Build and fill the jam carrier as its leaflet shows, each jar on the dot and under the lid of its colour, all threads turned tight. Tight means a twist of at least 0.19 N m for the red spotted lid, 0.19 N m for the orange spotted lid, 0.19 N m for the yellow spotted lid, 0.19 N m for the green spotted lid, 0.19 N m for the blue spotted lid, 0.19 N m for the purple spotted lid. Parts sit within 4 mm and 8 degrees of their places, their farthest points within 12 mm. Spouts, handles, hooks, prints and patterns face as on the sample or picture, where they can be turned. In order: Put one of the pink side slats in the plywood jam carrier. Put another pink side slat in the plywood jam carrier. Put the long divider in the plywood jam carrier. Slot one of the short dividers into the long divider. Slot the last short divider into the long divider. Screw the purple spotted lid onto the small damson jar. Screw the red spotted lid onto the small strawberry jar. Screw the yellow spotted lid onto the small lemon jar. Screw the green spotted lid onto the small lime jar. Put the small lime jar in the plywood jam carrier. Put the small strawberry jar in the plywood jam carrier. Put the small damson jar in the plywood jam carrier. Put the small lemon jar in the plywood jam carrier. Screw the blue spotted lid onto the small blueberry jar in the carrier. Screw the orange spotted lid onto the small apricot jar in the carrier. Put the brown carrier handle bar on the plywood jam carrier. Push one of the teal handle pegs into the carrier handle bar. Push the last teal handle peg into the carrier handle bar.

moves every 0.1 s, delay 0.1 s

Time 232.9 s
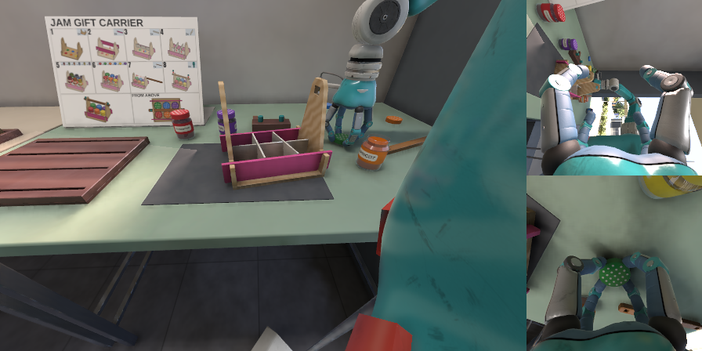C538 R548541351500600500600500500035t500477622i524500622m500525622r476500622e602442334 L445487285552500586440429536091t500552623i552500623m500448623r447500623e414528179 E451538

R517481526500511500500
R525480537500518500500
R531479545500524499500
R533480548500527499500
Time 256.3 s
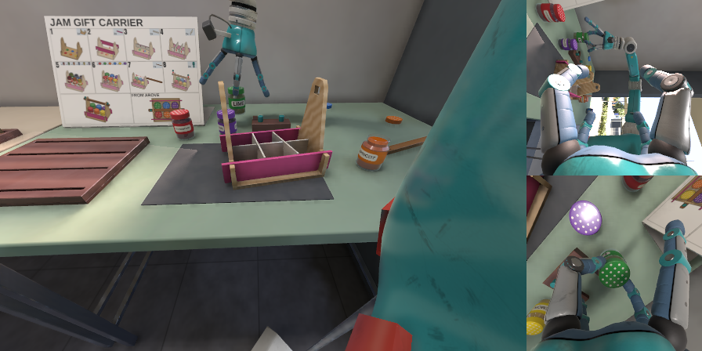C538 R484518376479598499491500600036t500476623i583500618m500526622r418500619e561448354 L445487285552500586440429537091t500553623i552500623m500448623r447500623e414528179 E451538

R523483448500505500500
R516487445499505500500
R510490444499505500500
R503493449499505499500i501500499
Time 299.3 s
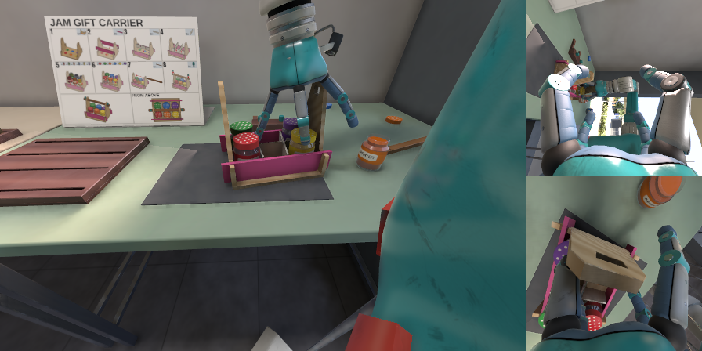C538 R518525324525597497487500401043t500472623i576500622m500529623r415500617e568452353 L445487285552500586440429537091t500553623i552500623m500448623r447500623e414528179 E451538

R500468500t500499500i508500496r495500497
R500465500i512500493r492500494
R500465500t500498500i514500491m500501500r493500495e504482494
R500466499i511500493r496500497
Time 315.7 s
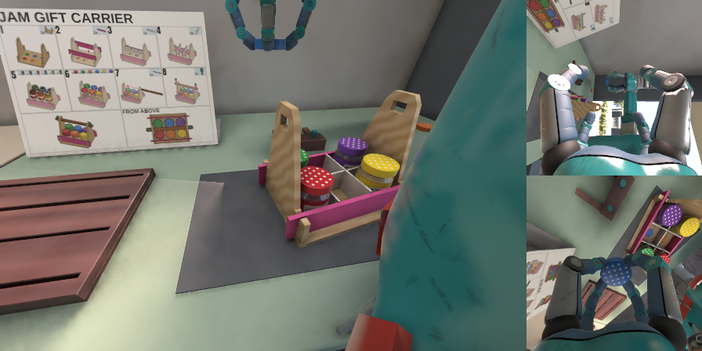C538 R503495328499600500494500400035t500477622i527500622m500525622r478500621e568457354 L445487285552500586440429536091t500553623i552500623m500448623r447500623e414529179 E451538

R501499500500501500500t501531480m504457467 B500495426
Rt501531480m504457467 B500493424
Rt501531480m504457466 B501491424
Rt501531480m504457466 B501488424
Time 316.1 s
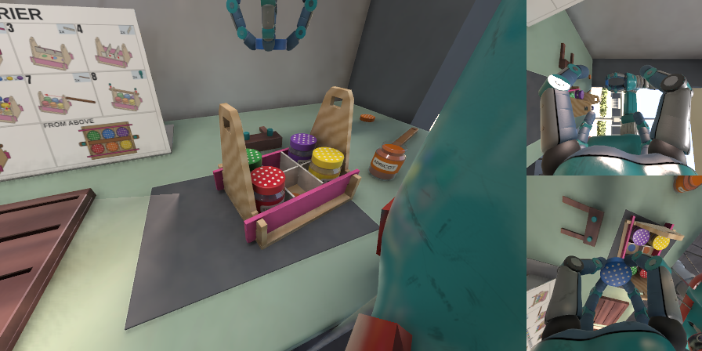C538 R503495328499600500493500400035t500477622i527500622m500525622r478500621e569457354 L446487285552500586440429536091t500553623i552500623m500448623r447500623e414529180 E451538

Rt501531480m504457467 B500486431
Rt501531480m504457467 L500499500 B499484437
Rt501531480m504457466r538500473 B498481439
Rt501531480m504457466 B497479445
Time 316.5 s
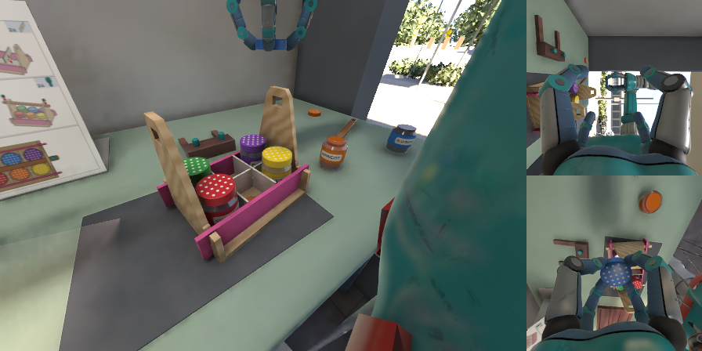C537 R503495328499600500493500400035t500477622i527500622m500525622r478500621e569457354 L446487285552500586440429536091t500553623i552500623m500448623r447500623e414529180 E451538

Rt501531480m504457466 B497477451
Rt501531480m504457466 B497475459
Rt501531480m504457466 B497474471
Rt501531480m504457466 B496472482
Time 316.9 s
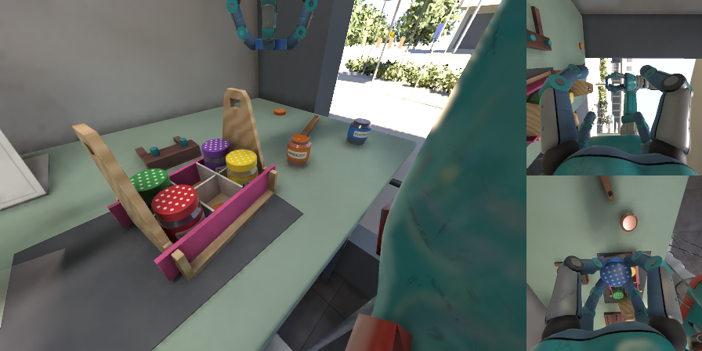C538 R503495328499600500493500400035t500477622i526500622m500525622r478500622e569457354 L446487285552500586440429536091t500553623i552500623m500448623r447500623e414529180 E451538

Rt501531480m504457466 B496472489
R501498499500499500500t501531480m505457466r537501473 L501498498
Rt501531480m505457466
Rt501531480m505457466
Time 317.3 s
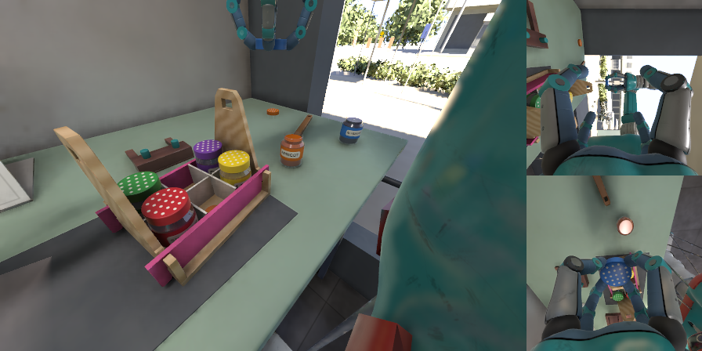C538 R503495328500600500494500400035t500477622i526500622m500525622r478500622e569457354 L446487285552500586440429537091t500553623i552500623m500448623r447500623e414528180 E451538

Rt501531480m505457466
Rt501531480m505457466
Rt501531480m505457466
Rt501531480m505457466r537501474
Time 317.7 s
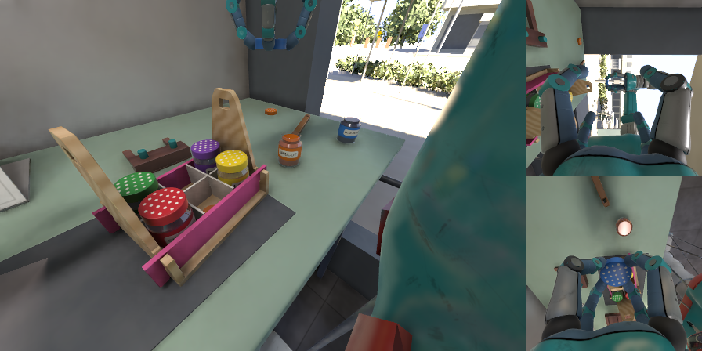C538 R503495328500600500494500400035t500477622i526500622m500525622r478500622e569457354 L446487285552500586440429536091t500553623i552500623m500448623r447500623e414528179 E451538

Rt501531480m505457466
Rt501531480m505457466
Rt501531480m505457466 B500500500 E501500
Rt501531480m505457466 E516501
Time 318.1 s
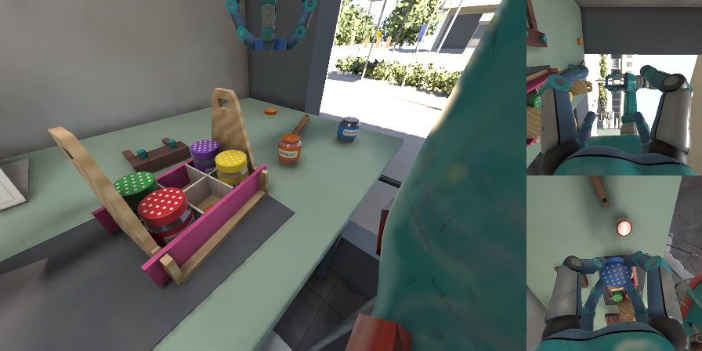C538 R503495328500600500494500400035t500477622i526500622m500525622r478500622e569457354 L445487285552500586440429537091t500553623i552500623m500448623r447500623e414528179 E451538

Rt501531480m505457466 E544501
Rt501531480m505457466 E573501
Rt501531480m505457466 E588501
Rt501531480m505457466 E580501
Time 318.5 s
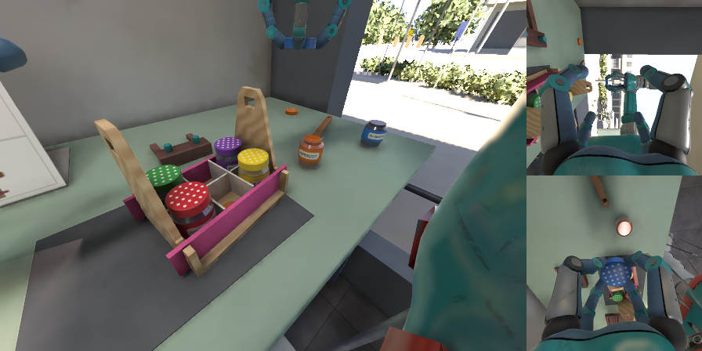C538 R517495327500600500479500402035t500477622i526500622m500525622r478500622e586457342 L454487293564500577446429545091t500553623i552500623m500448623r447500623e408528193 E460538

Rt501531480m505457466 E553501
Rt501531480m505457466r536501475
Rt501531480i455500462m505457466r536501475
Rt501531480m505457466r536501475
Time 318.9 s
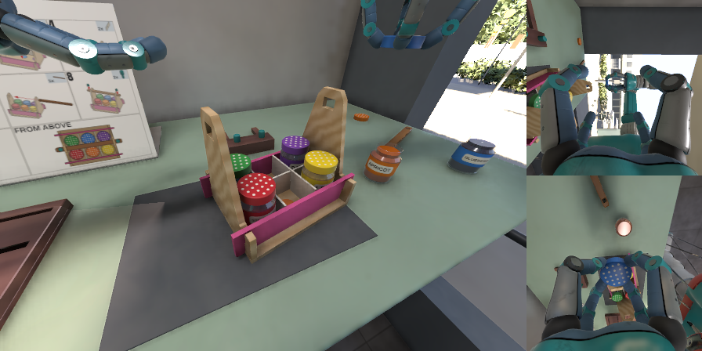C538 R543495319500600500454500411035t500477622i526500622m500525622r478500622e614457315 L473487303582500557460429558091t500553623i552500623m500448623r447500623e401528220 E476538

Rt501531480i455500463m505457466r536501475
Rt501531480i456501464m505457466r536501475
Rt501531480m505457466r536501475
R501499499500499500500t501531480i455501463m505457466r536501475
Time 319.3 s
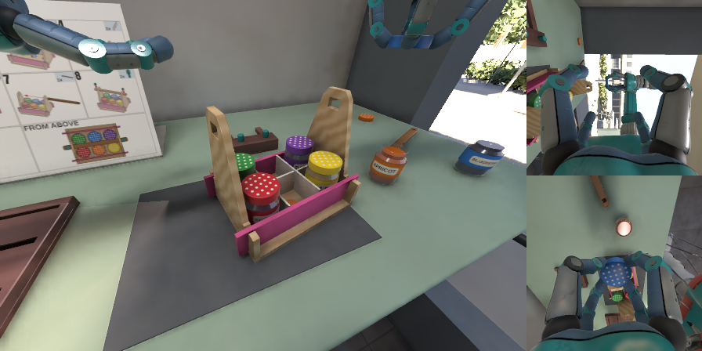C538 R544495318500600500453500412035t500477622i526500622m500525622r478500622e615457314 L474487303583500556461429559091t500553623i552500623m500448623r447500623e401528221 E476538

R503499499500496500500t501531480m506457466r536501475
R507500500500490500500t501531480m506457465r536501475
R514503500500480500500t501531480m506457465r536501475
R520505500500470501500t501531481m506457466
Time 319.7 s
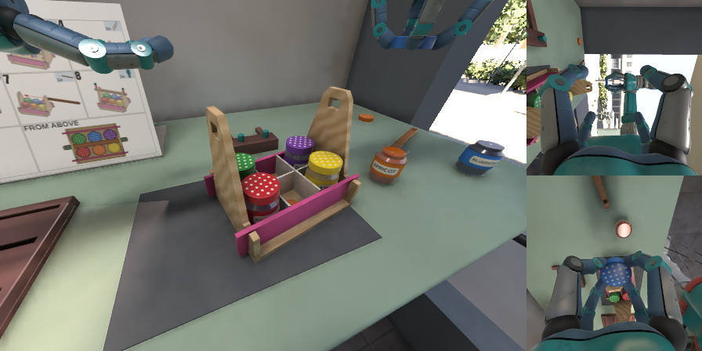C538 R546495318500600500459500409035t500477622i526500622m500525622r478500622e616457313 L474487303583500556461429559091t500553623i552500623m500448623r447500623e401528221 E476538

R527508499500460501500t501531481m506457466r536501476
R533510499500453500500t501531481m506457466r536501476
R536511500500451500500t501531480m506457466r536501476
R537512500500452501500t501531480m506457466r536501475
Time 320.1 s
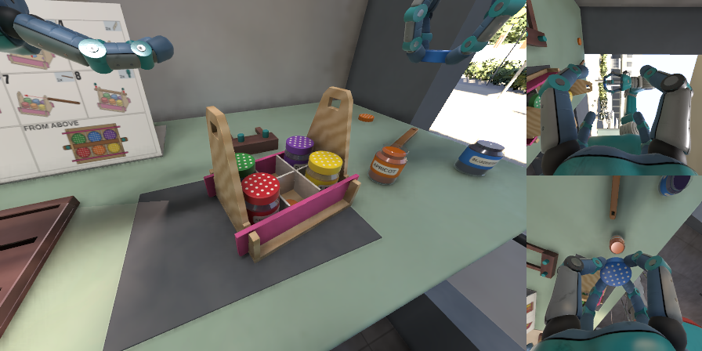C538 R557499319500600500515500401035t500477622i526500622m500525622r478500622e627454302 L474487303583500556461429559091t500553623i552500623m500448623r447500623e401528221 E476538

R537513500500453501500t501531480m506457466r536501475
R536513500500453501500t501531480m506457466
R537513500501452501500t501531480m506457466r536501476e500459463
R538513500501452500500t501531480m506457466r536501476e497468469
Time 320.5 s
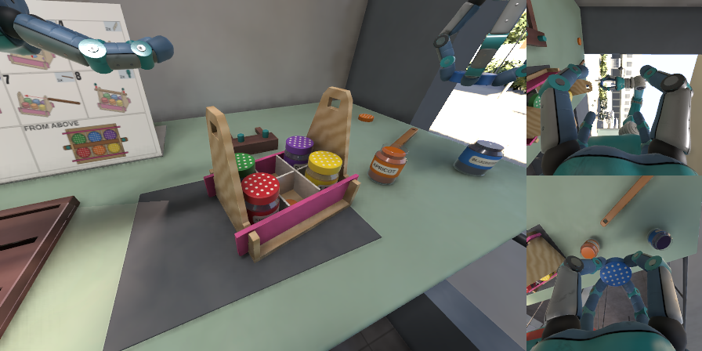C538 R573505319500600499576500435035t500477622i526500622m500525622r478500622e634437283 L474487303583500556461429559091t500553623i552500623m500448623r447500623e401528221 E476538

R537514500501452500500t501531480m506457466r536501476
R536516500500451500500t501531480m506457466r536501476
R534515500500452500500t501531480m506457466r536501476
R530514500500459500500t501531480m506457466r536501476
